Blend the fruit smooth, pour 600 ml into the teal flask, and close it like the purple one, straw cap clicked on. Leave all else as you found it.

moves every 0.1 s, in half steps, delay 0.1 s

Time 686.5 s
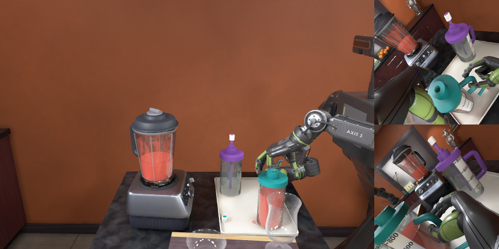C519 R577649499448517417415500553020t515530624i524564625m506565626r490540566l479539559e630658598 L576624477501600500595499469096t515513623i523394624m506394626r490460566l479461560e655583417

L499498503500400500500
L499498503500392500500
L501498502500402500500
L501498502497426499500
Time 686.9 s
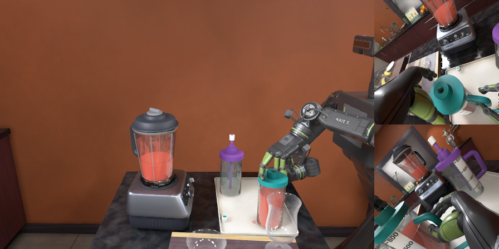C519 R577649499448517417415500553020t515530624i524564625m506565626r490540566l479539559e630658598 L576624477500600501591499542096t515513623i523394624m506394626r490460566l479461560e644578424

L504498503499456498500
L504498503499482498500
hold
L503498501500500500500
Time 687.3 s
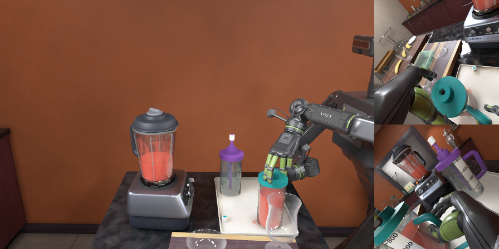C519 R577649499448517417415500553020t515530624i524564625m506565626r490540566l479539559e630658598 L576624477500600500569500572096t515513623i523394624m506394626r490460566l479461560e636576431

hold
hold
hold
hold
